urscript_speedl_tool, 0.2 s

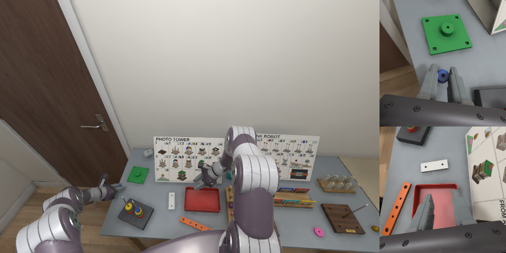R 39 837 428, -63 77 -7, -10 1 99, 35. L -407 916 449, 38 72 59, 84 0 -54, 22. Base. Head -17 43. Camera 1746, 0 69 73, 100 0 0

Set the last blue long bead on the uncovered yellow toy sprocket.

speedl(in_tool([-0.193, 0.019, -0.135, 0.49, -0.61, -0.76]), a=5) # right
rq_move(161) # right
speedl(in_tool([0.122, 0.031, -0.151, -0.03, 0.00, 0.06]), a=5) # left
rq_move(222) # left
set_base([0.000, 0.000, 0.00])
set_head([0.00, 0.00])
